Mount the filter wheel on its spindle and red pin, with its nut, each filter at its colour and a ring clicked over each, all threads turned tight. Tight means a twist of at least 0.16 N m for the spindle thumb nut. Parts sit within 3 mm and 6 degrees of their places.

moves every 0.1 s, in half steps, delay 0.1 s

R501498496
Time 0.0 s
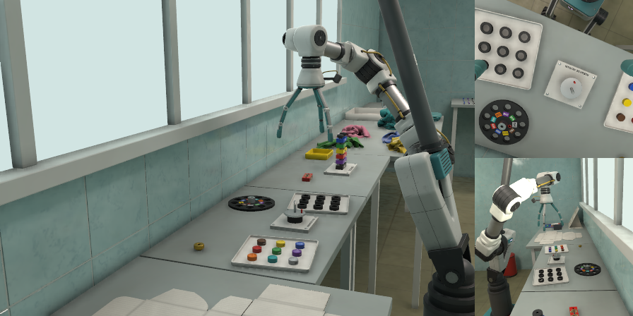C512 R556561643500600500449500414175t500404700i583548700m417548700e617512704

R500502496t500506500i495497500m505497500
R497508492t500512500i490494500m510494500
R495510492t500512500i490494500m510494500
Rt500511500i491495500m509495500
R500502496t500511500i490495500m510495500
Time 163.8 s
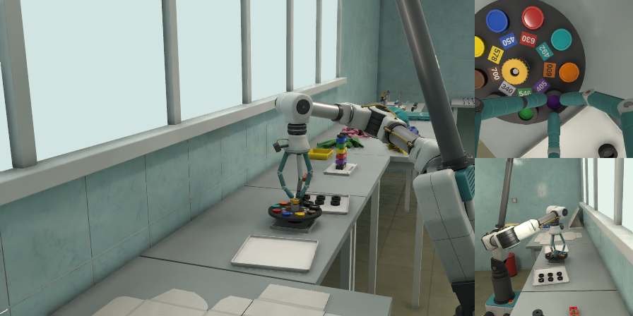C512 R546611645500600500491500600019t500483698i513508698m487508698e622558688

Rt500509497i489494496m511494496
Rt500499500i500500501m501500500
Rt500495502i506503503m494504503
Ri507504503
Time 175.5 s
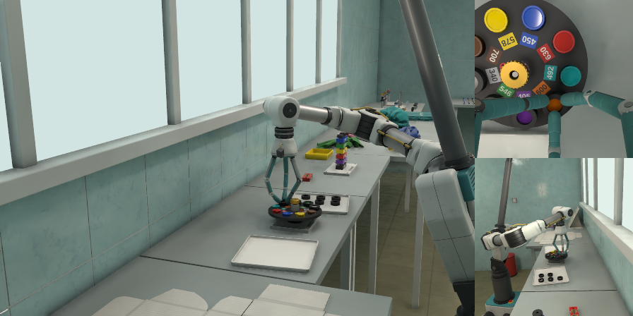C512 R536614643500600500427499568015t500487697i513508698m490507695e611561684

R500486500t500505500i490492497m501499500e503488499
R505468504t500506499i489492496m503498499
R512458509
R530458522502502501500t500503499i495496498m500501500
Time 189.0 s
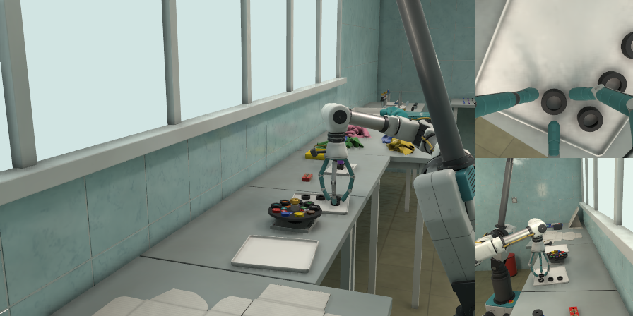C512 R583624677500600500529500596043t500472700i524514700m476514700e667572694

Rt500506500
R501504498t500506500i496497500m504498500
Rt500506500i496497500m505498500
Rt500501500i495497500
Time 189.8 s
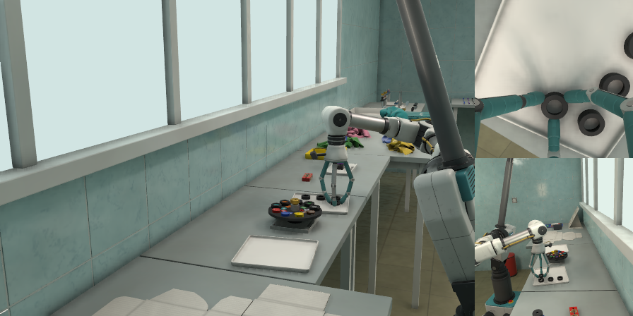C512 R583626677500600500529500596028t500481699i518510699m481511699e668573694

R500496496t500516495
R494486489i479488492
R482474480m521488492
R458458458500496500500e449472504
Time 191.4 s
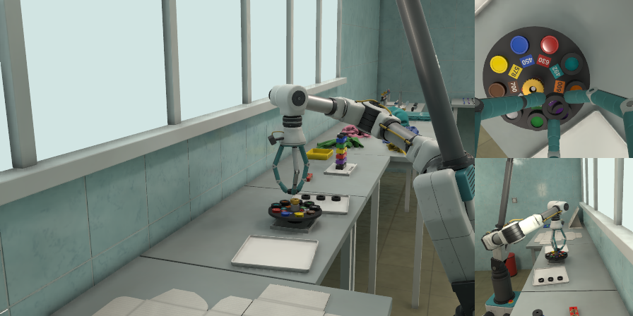C512 R540604636501600500488500599027t500483698i518510699m482511699e614554684

R431526430501486503500
R456538453e454512476
R477534476
R493520491
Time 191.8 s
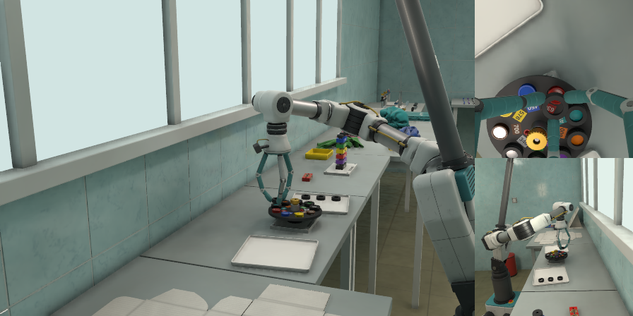C512 R529608626500600500481500598027t500482699i517510699m482510699e600554676

R500508496
hold
hold
hold
R502506501
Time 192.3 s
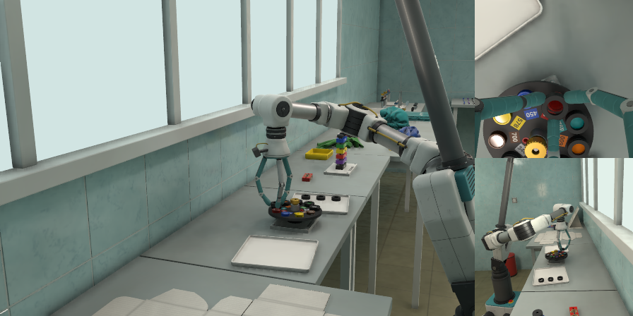C512 R528610625499600500480500598027t500482699i517510699m482510699e599555676

R503512503i478489492m522489492
R503518503
R502516501
R501514498
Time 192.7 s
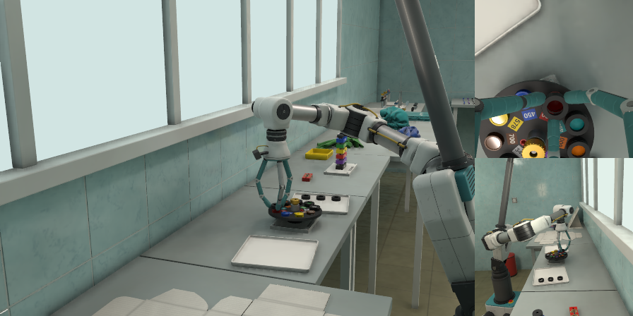C512 R528613626499600500480500598027t500482699i517510699m482510699e600556676

R501510498
R501506498
R501504498
hold
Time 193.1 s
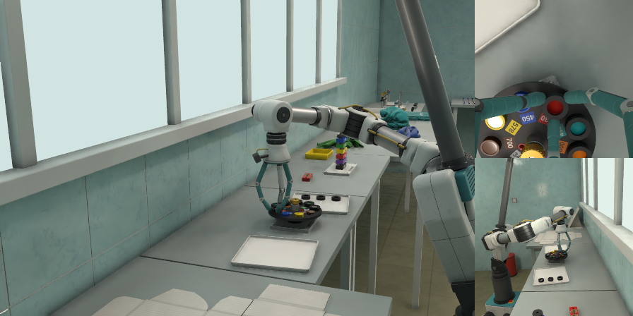C512 R528615626499600500481500598027t500482699i517510699m482510699e600557677

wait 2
Rt500507498i489494496m512495496
Rt500501500i500500501m500500501
Rt500499500i501500500m499500500
Rt500498500i501501500m499500500
Ri501501499m498501499
Rt500498500i502501500m498501500
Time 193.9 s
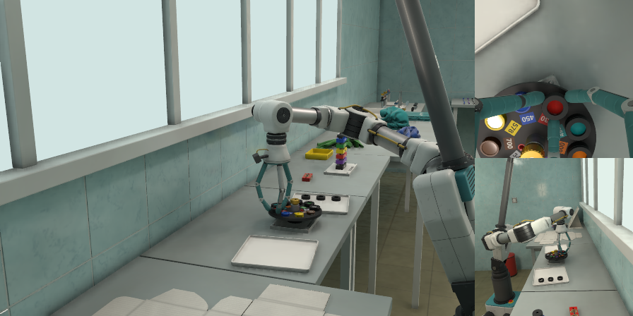C512 R528615626499600500481500598030t500481699i519511700m480511700e600557677

Rt500498500i502501500m498501500
Rt500497500m499500500
hold
Rt500498500
R501494498i501500500
hold
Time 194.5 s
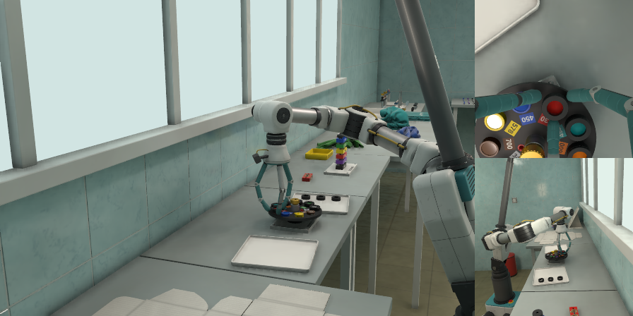C512 R528615626499600500481500598037t500476699i521513699m478512699e600557677

R501488498t500499500
R503480499
R502476501t500504500i495497500m504498500
R501478498t500510500i491495500m509495500
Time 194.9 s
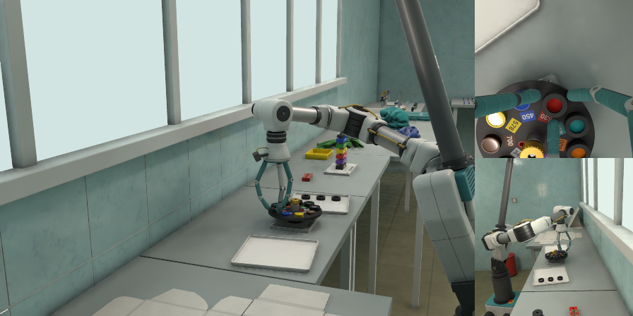C512 R528613626499600500480500598038t500475699i522512699m478512699e600557677

R501486498t500502500i496498499m504498499
Rt500507498i490494497m511494497
R501498498t500503500i497499500m502499500
Rt500502501
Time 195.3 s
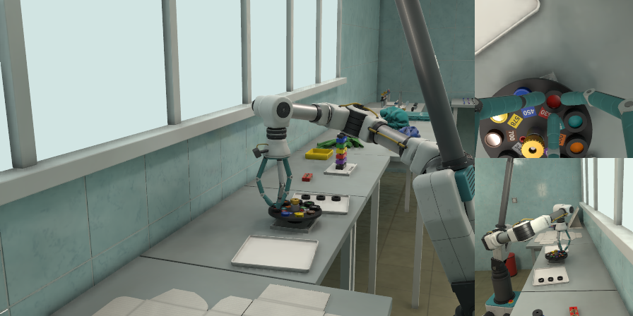C512 R528611626499600500480500598022t500481699i514508698m485508698e600556676

Rt500501502i502501502m499501502
Rt500504499i494496498m506497498
Rt500502500i500500501m501500500
Ri501501501m499501501
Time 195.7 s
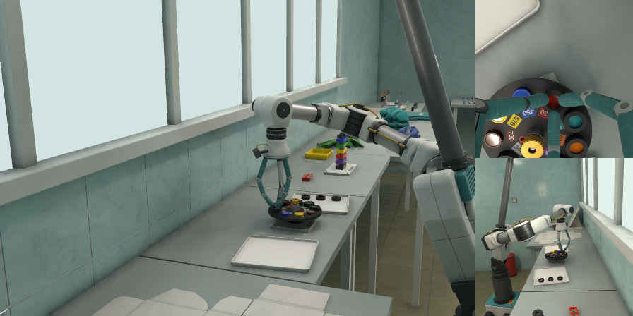C512 R528611627499600500481500598011t500487699i509505698m490506698e600556676

R501498496
R500500496
R500504494i501500500
R500512496
R501518496t500496500i504502500m497502500
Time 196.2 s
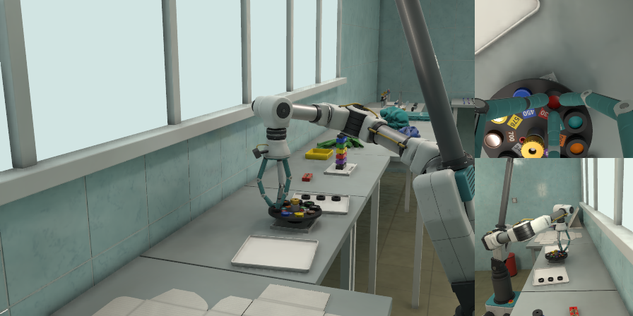C512 R528612626499600500481500598016t500486699i512507700m488507700e600556676

R501524498i504502500m496502500
R501528498i504502500m495502501
R501532498t500499500i505502501m494502502
R501534498i505502503
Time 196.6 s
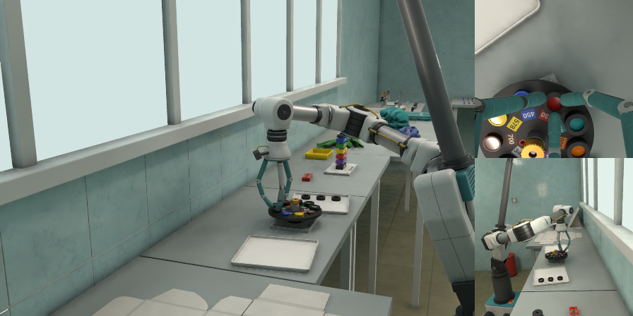C512 R528613626499600500481499598019t500482699i513508697m488508697e600557677

Ri506503504m493503504
R498530499t500503499i502500502m497500503
Rt500507498i496497500m503497501
hold
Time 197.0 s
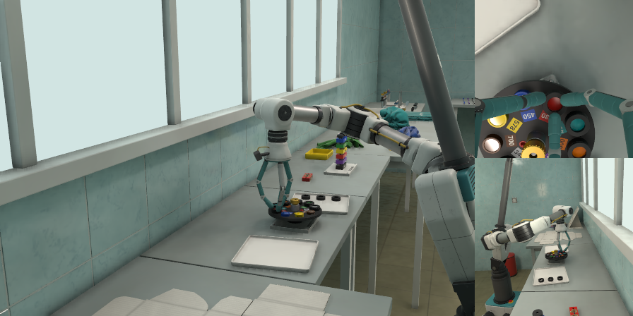C512 R528613626498600501481499598019t500482699i513508697m488508696e600557677

hold
R501502498t500506498i495497500m505497500
R501476498t500507498i493496499m506496500
R506464507t500507498i492496499m507495499
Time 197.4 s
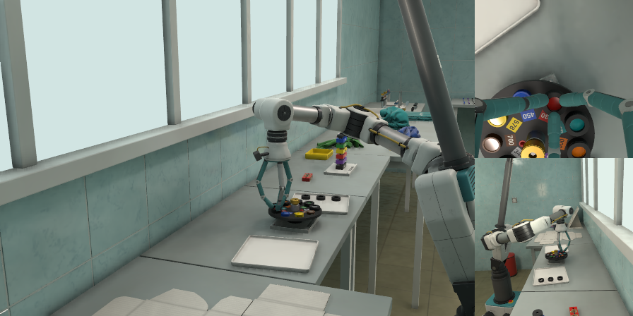C512 R528613626499600501481499598016t500486698i512507696m488507696e600557677

R514456520500500500500i495497499e521478506
R530466548500502500500t500497501i502501501m498501501
R540480580500504500500t500487502i512507503m488507503
R548492602500510500500t500481503i518510504m483510504
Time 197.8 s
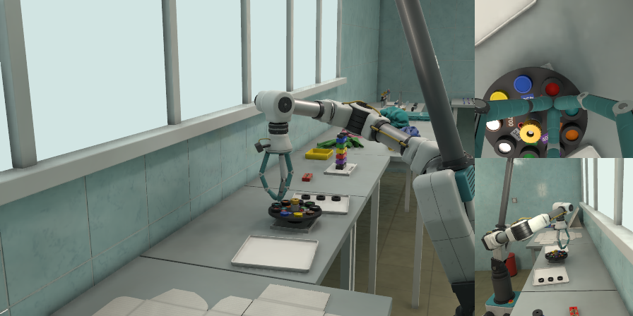C512 R530608629500600500481499598002t500492696i506503696m494503696e603554677

R553496613500516500500t500485502m486509503
R554504615501522498500
R554508615501524498500m497502500e586518538
R552514615501526498500i501501500
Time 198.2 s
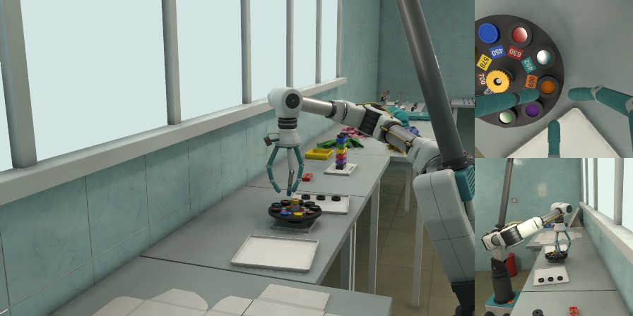C512 R539607648499600500489500599041t500472699i523513699m477514700e617557686

R553514613500526500500
R553518613500526500500
R553522613500526500500
R553524613503524499500
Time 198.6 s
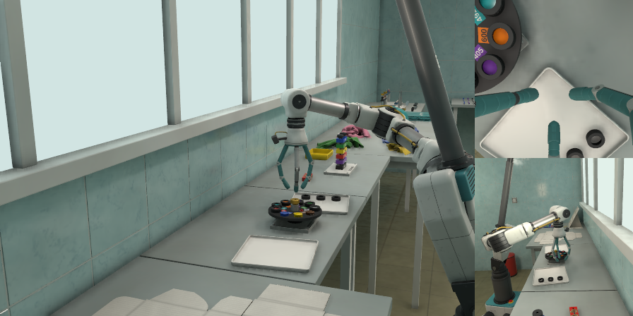C512 R548610669500600499504501600043t500472699i524514700m476514699e631560691

R551528610503522499500
R545534599503516499500e554520510
R539538586502512501500
R527534558
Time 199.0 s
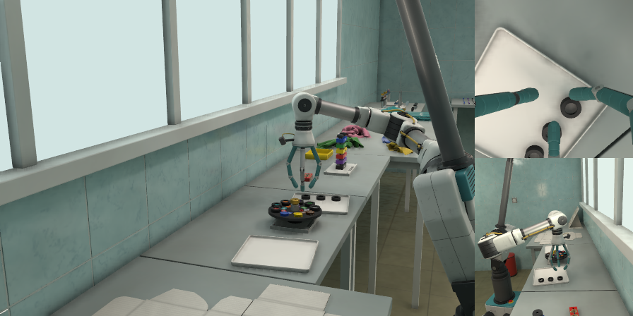C512 R557616690500600500518500598043t500472699i524514700m476514699e643565694

R517528533
R506518511
hold
hold
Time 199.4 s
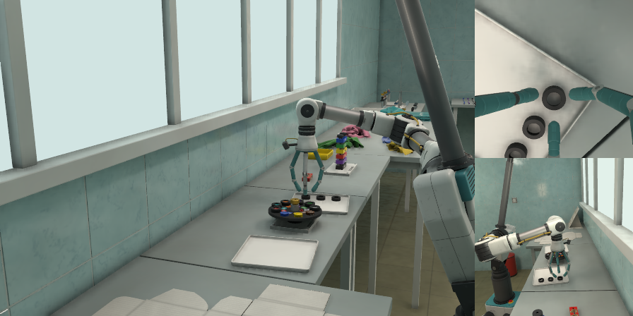C512 R560621696500600500520500598043t500472699i524514700m476514699e648567694

hold
R500506496
R500516496
R500524496
R499522497t500503500i498498500m502499500
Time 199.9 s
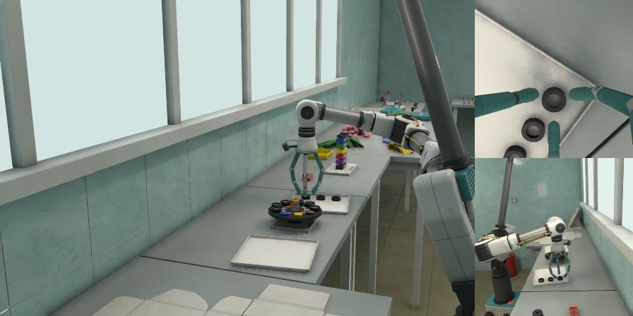C512 R560623696500600501520500598043t500472699i524514700m476514699e648568694

R499516497t500505500i496497500m504498500
Rt500505500i496497500
R501502496t500505500i495498500m504498500
R501500496t500505500i495498500m504497500
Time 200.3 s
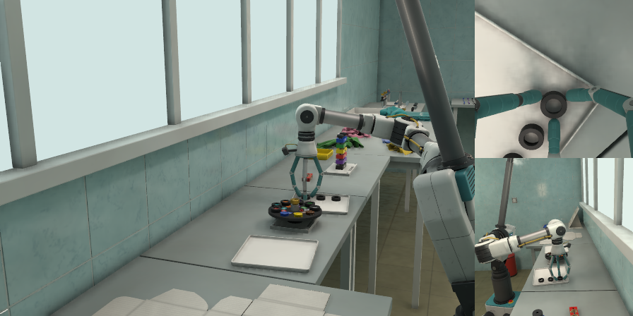C512 R560626696500600501520500598034t500477699i520511700m479512699e648569695

Rt500505500i496498500
Rt500502499i497498499m503498499
Rt500508497i489493496m511494496
Rt500514495i481489493m519489493
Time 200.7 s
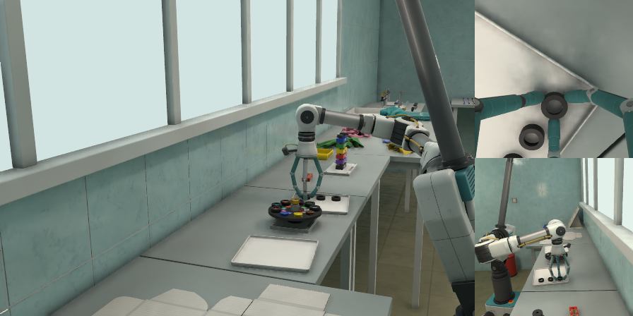C512 R560626696500600501520500598030t500480700i518511700m481511700e648569695

Rt500516494i479488491m521488492
R500496496t500516495i480488492
R498488489
R494476476m520487492
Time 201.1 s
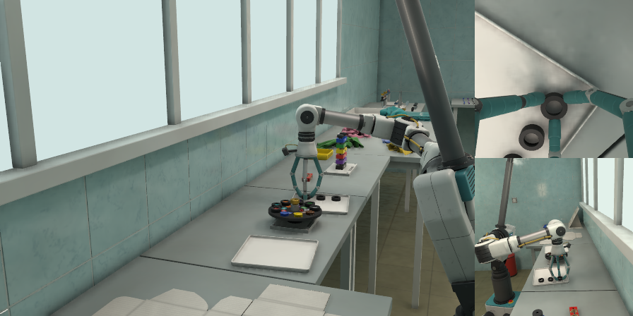C512 R560626696500600501520500598027t500481698i517510699m482512699e648569695

R484460447500496500500
R476452420500488500500
R469448398500476500500
R466450388500466500500e444472489
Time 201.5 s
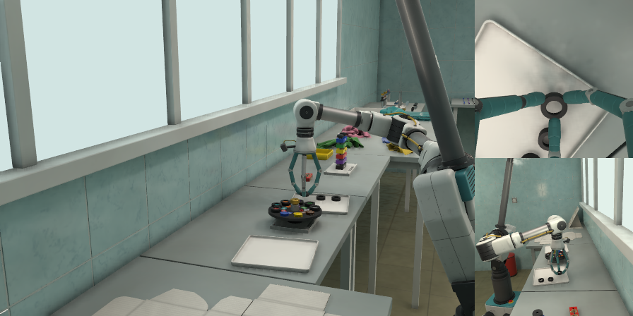C512 R557620687499600501516500599027t500482698i516510699m482511699e645567694

R465452386501454498500e439472487
R464454383498448499500e436470483
R462456382498442499500
R463458380498442499500
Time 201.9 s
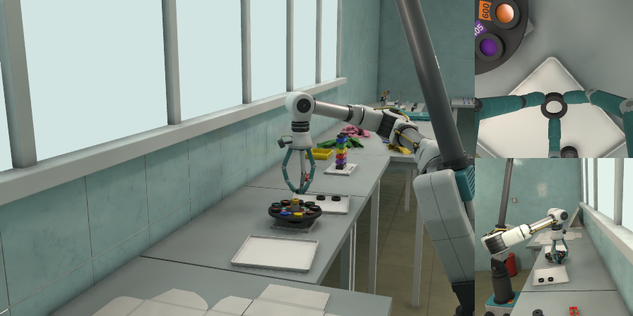C512 R551613670500600501493499600027t500482698i516510699m482511699e635562692

R463460380500440500500
R463466380500440500500t500514496i480490492m520486492
R463470380500440500500
R464474378500442500500e419478460
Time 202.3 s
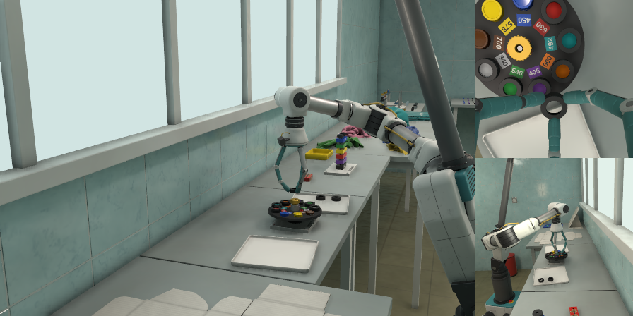C512 R544606648500600501455499589027t500481698i516510699m482511699e621558687

R463482376500448500500e421478456
R464492378498454499500
R467512391498466499500
R474530413498478499500
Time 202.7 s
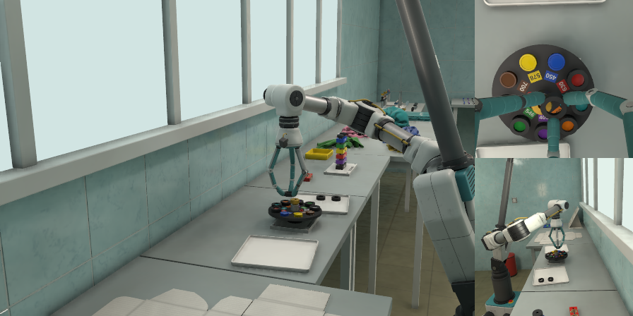C512 R537604627500600501430500571027t500481698i516510699m481510699e607553680

R483536444i482488493m521488492
R493532469499496502500
R498520489
hold
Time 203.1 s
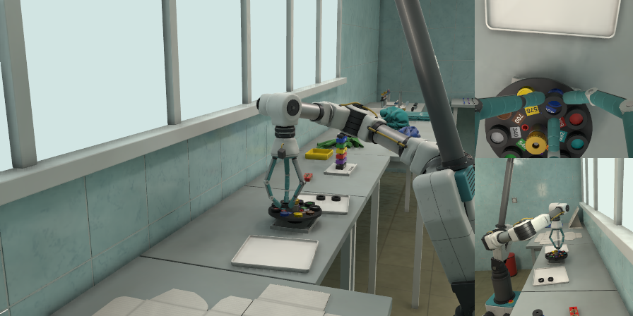C512 R534609618500600500425500566026t500481698i516509699m482511699e599555675

hold
hold
R498504499
R497512501
R496518500
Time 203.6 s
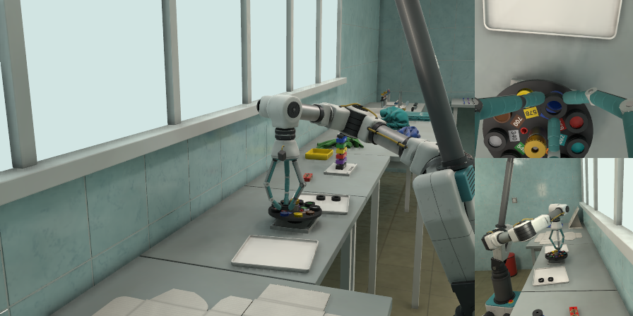C512 R534610618500600500425500566026t500481698i516509699m482511699e599556676

R498518499
R499514497
R501510498
R501506498
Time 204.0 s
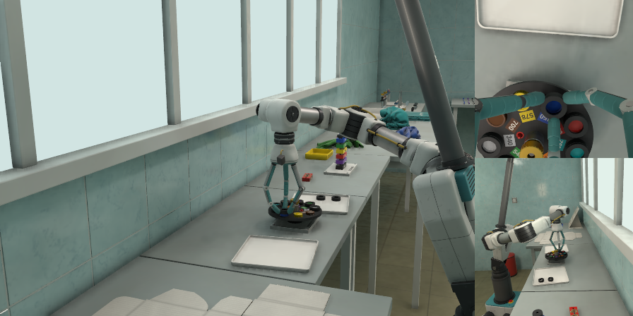C512 R534613618500600500425500566026t500481698i516509699m482511699e599558676

R501504498
hold
hold
hold
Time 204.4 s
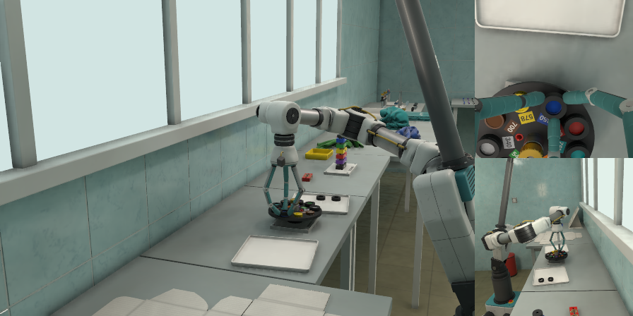C512 R534615618500600500425500566027t500481699i516509699m482511699e599558676

R505500493
R510498491i481490493m520487492
R511498489
R507498492t500511497i485493495m515489495
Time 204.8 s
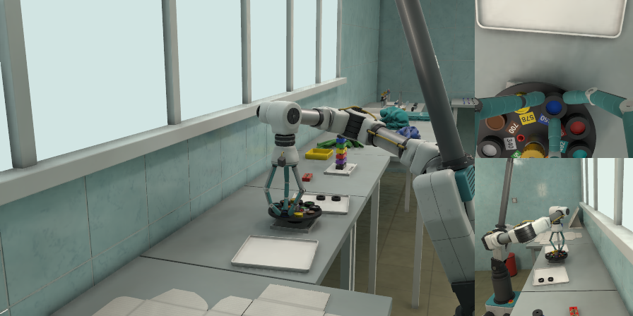C512 R534615618500600500425500566026t500481698i516509699m482511699e599558676

Rt500504499i495497499m505497499
R499500497t500499500i501500500m500501500
R499498497t500499500i501500500m499501500
Rt500498500i501500500m499501500
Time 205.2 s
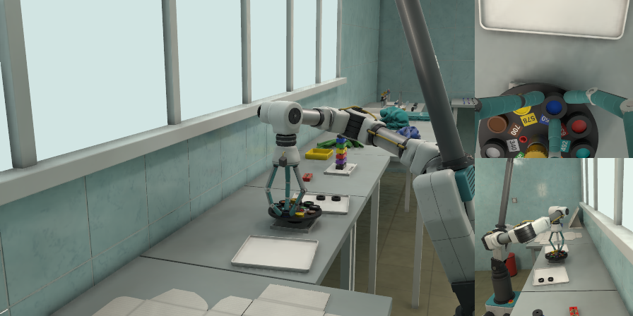C512 R535615617500600500425500566030t500480699i518510699m481512699e599558676

R501494498t500498500i502501500m498501500
R501492498
R502486501t500499500
R502482501t500501500i498499500m501498500
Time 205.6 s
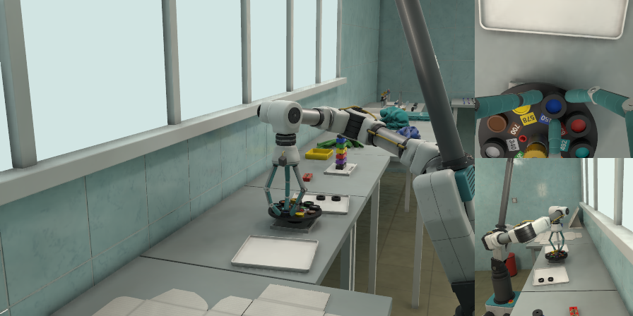C512 R535614617500600500425500566034t500478699i519511699m479513699e599558676

R502480501t500503500i496498500m506495500
R501482498m508494500
Rt500503500i496498500m503498500
R501496498t500503501i496498500m503498500
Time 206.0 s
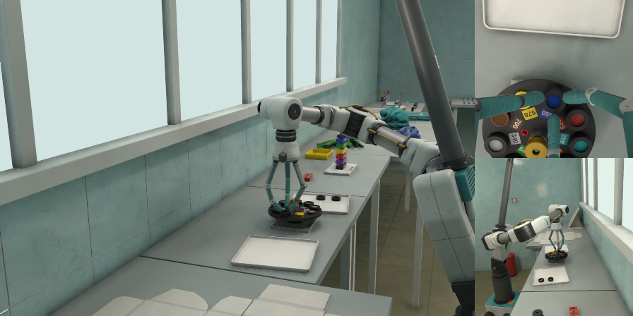C512 R535611618500600500425500566024t500480699i516509699m485508699e599557676

Rt500503500i497498500
Rt500504500
Rt500503499i496498499m504498499
Rt500507498i490494497m510494497
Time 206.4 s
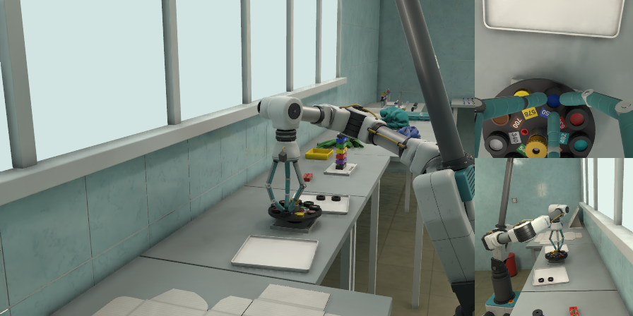C512 R535611618500600500425500566017t500485699i513507699m487507699e599557676

Rt500501500i499499500m501499500
R501498496t500505499i494497498m506497498
R500500496t500497502i506503502m494504502
R500502494
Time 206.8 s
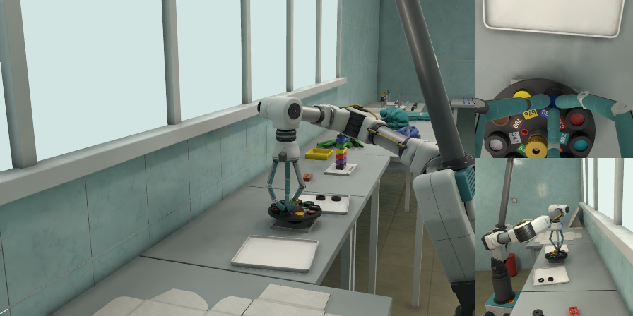C512 R535611618500600500425500566005t500489698i506504697m493504697e599557676

R500508496i506503502
R501514496t500497500i504502501m497502501
R501520496t500496500i504503500m496502500
R501526498t500495500i505503500e502512505
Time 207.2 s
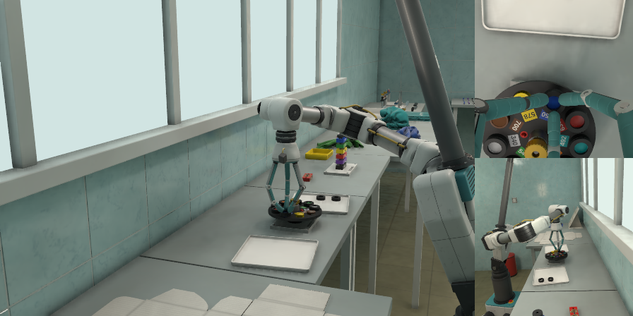C512 R535612617500600500425500566015t500486699i512507699m488507699e599557676

R501532498t500494501m495502501e502512505
R501534498t500493501i506504502m494503502
R501532498t500492503i507504503m494503503
Rt500493503i505503503m495502503
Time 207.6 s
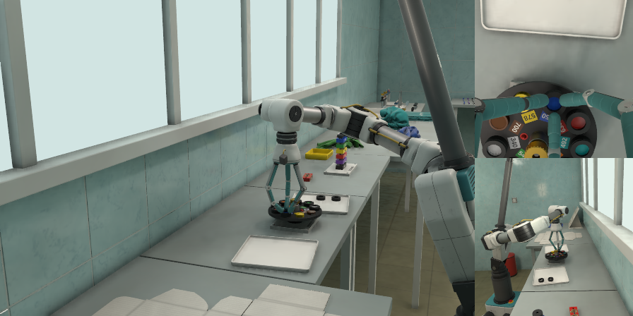C512 R535613617499600500425499566016t500486697i512508697m487508697e599557676

Rt500500501i497498500m502498501
Rt500506499i490493497m510494498
Rt500510497i485491495m514491495
R498526499m514491496
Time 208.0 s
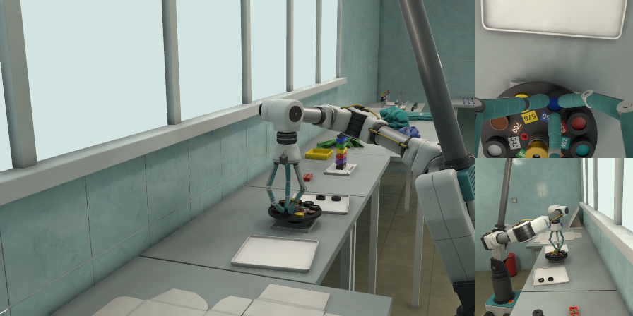C512 R535613617500600500425500566008t500488696i507504696m491507696e599557676

R495498502t500490505i512507505m490505504
R495472502t500488507
R499458502t500486507i511507504
R505462498t500493503i509505503m493504503
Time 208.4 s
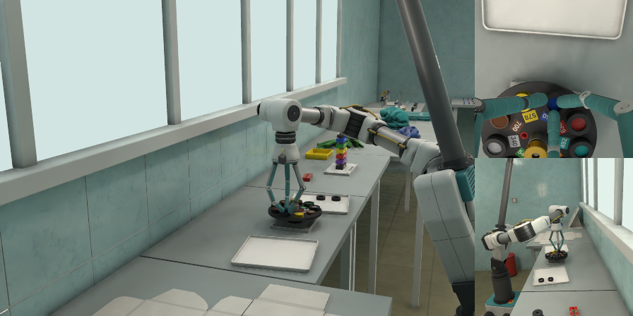C512 R535612617501600500425501566020t500481700i513507699m487507698e599557676

Rt500501499i502501500m498501501
Rt500504498
hold
R507488509t500497500i503502500m497502500
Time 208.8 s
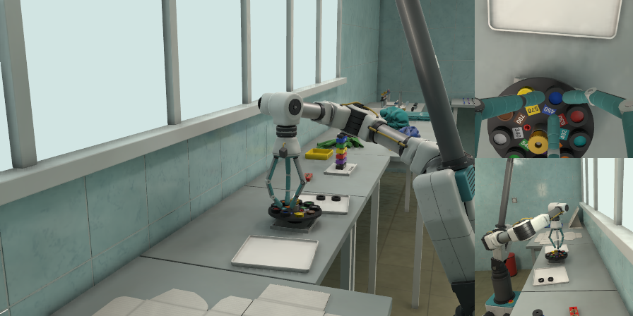C512 R535608618500600500425500566026t500480700i516509699m484509700e599555676

R524466542500504500500t500491500i508505500m492505500e541484520
R540452578500508500500e576474536
R554458605500514500500e598480547
R558478611500518500500e599502549
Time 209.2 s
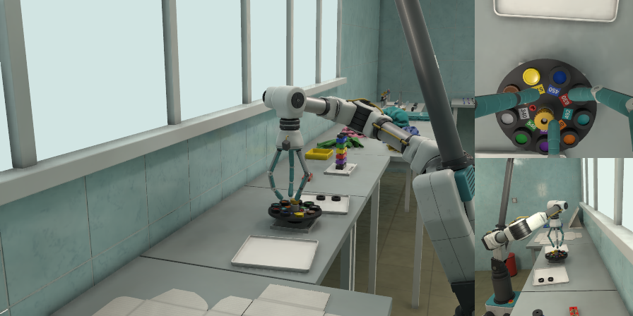C512 R538604623500600500426500568040t500473700i523513699m477513700e605552678

R557500612500522500500e597520549
R557510612501524498500e597526544
R559516613501526498500
R559520613501528498500
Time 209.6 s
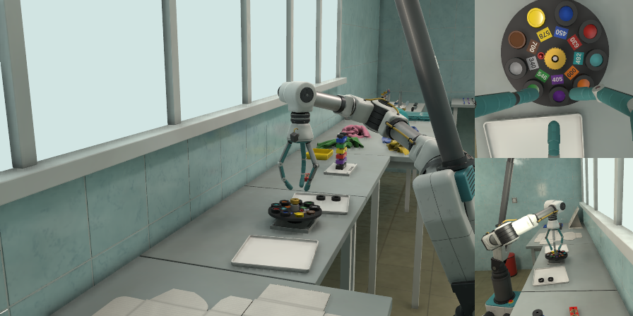C512 R549603646500600500436500577043t500472700i524514699m476514700e623553686

R558524611500528500500
R556528610502528501500
R557532608502528501500
R557534608503526499500e585530514
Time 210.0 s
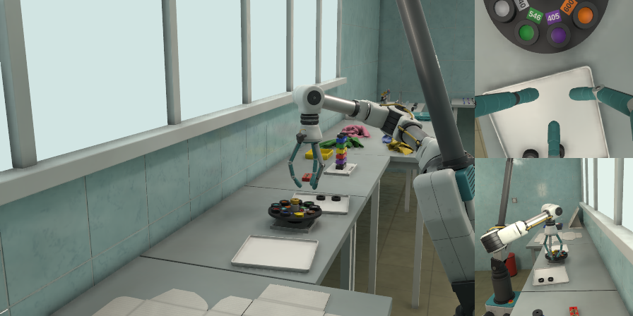C512 R558607663499600499448500586043t500472700i524514699m476514700e639559692

R557538608501524498500
R552540604501520498500
R548544592500514500500
R539544575502508501500
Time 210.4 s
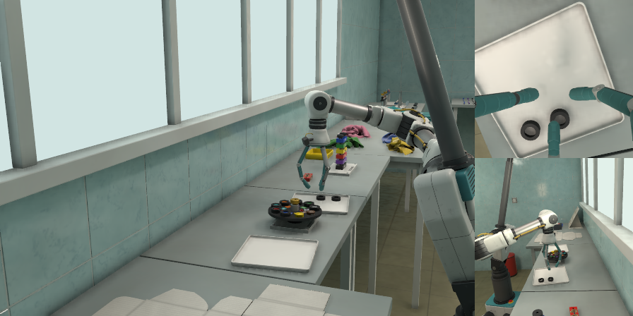C512 R569614684500600499463501593043t500472700i524514699m476514700e653565694

R526536549
R514526525503502499500
R505514508
hold
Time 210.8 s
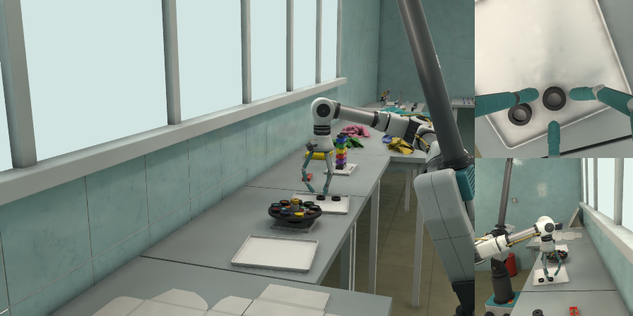C512 R573621693500600500465500594043t500472700i524514699m476514700e660569694

hold
hold
R500508494
R498518493
R498524495
